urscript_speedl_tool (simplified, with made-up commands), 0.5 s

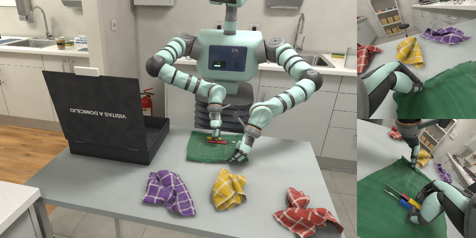R 175 580 1022, 13 99 -4, -28 0 -96, 10, tips 14 23 90, 15 55 92, 6 37 62. L 207 579 865, -49 85 19, 8 -17 98, 0, tips 8 -35 105, 14 -42 105, 5 -38 53. Base. Camera 598, 0 43 90, 100 -1 0

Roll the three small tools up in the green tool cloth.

right: speedl(in_tool([0.006, 0.000, -0.041, 0.00, 0.00, 0.00]), a=5)
right: rq_move(223)
right: set_thumb([0.000, 0.000, 0.000])
right: set_index([0.000, 0.000, 0.000])
right: set_middle([0.000, 0.000, 0.000])
left: speedl(in_tool([0.000, 0.000, 0.000, 0.00, 0.00, 0.00]), a=5)
left: rq_move(255)
left: set_thumb([0.000, 0.000, 0.000])
left: set_index([0.000, 0.000, 0.000])
left: set_middle([0.000, 0.000, 0.000])
set_base([0.000, 0.000, 0.000])
